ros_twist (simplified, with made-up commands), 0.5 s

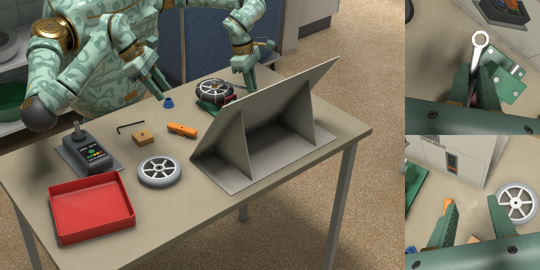R 490 -164 1034, 53 25 -81, 43 -90 0, 40. L 558 161 920, 27 5 -96, 20 -98 1, 12. Camera 1387 -1023 1799, -53 60 -60, 76 65 -1

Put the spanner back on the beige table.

right_twist: {linear: {x: 0.000, y: 0.000, z: 0.000}, angular: {x: 0.00, y: 0.00, z: 0.00}}
right_gripper: {position: 0.040}
left_twist: {linear: {x: -0.046, y: 0.053, z: 0.017}, angular: {x: 0.00, y: -0.01, z: -0.39}}
left_gripper: {position: 0.000}
